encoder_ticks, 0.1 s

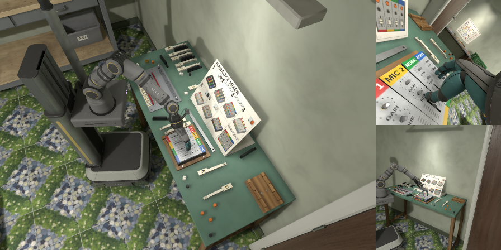R joints 7 33 -19 97 -49 27 86, 518 -279 63, 5 -11 -99, 39 -91 12, 48, tips 13 9 104, 20 70 105, 6 70 106. Torso joints 502. Base. Camera 489 -870 1247, 3 51 -86, 100 -5 1
2132,2429,1828,3153,1496,2353,3026,48,13,9,104,20,70,105,6,70,106,502,0,0,2048

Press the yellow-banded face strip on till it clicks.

2189,2453,1861,3083,1530,2369,2957,48,13,9,105,20,71,105,6,70,106,502,0,0,2048
